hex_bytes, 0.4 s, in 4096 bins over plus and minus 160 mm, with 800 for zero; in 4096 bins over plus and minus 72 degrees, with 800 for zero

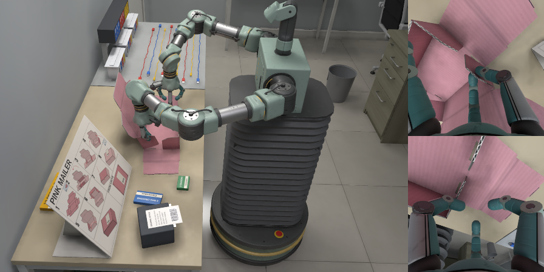R -127 1042 1511, 0 100 5, -4 -5 100, 46, tips 0 -29 131, 27 16 133, -28 16 133. L -200 1033 1233, 13 99 0, -25 3 -97, 66, tips 0 7 146, 94 -54 130, -1 -7 139. Base. Camera 1105, 2 64 77, 100 -3 0

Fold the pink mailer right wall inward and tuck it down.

800800800800800800A868008008008008008008008008008B57BE8C17FA7D17FB8F0800800800800800800800800800800800800
